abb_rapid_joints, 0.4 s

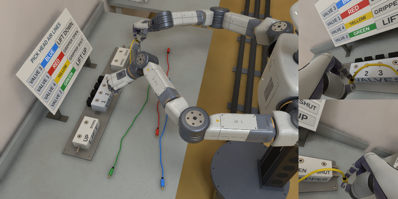R joints 65 44 -54 91 28 -87 70, 690 -328 115, 21 -3 -98, 80 -57 19, 2, tips 15 35 124, 16 59 126, 6 45 63, -10 43 57, -22 42 51. L joints 88 8 -86 65 42 -78 83, 738 7 119, 19 -4 -98, -92 -35 -16, 3, tips 15 -33 125, 17 -58 126, 7 -45 64, -10 -43 56, -22 -42 51. Torso joints 588. Base. Camera 480 794 1099, 8 -61 -79, -99 -13 -1
T_ROB_R: MoveAbsJ [65.3,44.3,-53.8,91.3,28.2,-86.5,69.6], vmax, fine, tool0;
T_ROB_R: g_MoveTo 2.1;
T_ROB_R: Set_thumb [15.3,34.8,124.1];
T_ROB_R: Set_index [16.4,58.8,126.1];
T_ROB_R: Set_middle [6.4,44.9,62.9];
T_ROB_R: Set_ring [-10.0,42.7,56.7];
T_ROB_R: Set_little [-22.0,41.7,51.4];
T_ROB_L: MoveAbsJ [88.0,7.7,-85.8,64.9,41.8,-78.2,83.2], vmax, fine, tool0;
T_ROB_L: g_MoveTo 2.9;
T_ROB_L: Set_thumb [14.9,-33.5,124.5];
T_ROB_L: Set_index [16.6,-57.6,126.5];
T_ROB_L: Set_middle [6.6,-45.1,63.6];
T_ROB_L: Set_ring [-10.1,-43.2,56.1];
T_ROB_L: Set_little [-22.0,-41.7,51.3];
Set_torso [587.6];
Set_base [0.0,0.0,0.0];

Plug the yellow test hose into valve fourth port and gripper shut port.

T_ROB_R: MoveAbsJ [61.5,42.9,-47.7,89.5,27.7,-79.7,82.0], vmax, fine, tool0;
T_ROB_R: g_MoveTo 0.0;
T_ROB_R: Set_thumb [15.9,42.8,121.9];
T_ROB_R: Set_index [17.6,49.7,123.1];
T_ROB_R: Set_middle [6.4,45.0,62.7];
T_ROB_R: Set_ring [-9.8,42.9,56.2];
T_ROB_R: Set_little [-21.6,41.7,51.4];
T_ROB_L: MoveAbsJ [85.0,5.0,-82.0,62.1,38.3,-71.5,98.9], vmax, fine, tool0;
T_ROB_L: g_MoveTo 0.3;
T_ROB_L: Set_thumb [16.9,-42.5,122.5];
T_ROB_L: Set_index [17.8,-48.3,123.7];
T_ROB_L: Set_middle [6.6,-45.1,63.7];
T_ROB_L: Set_ring [-10.3,-43.5,55.8];
T_ROB_L: Set_little [-21.7,-41.7,51.4];
Set_base [0.0,-0.1,0.0];
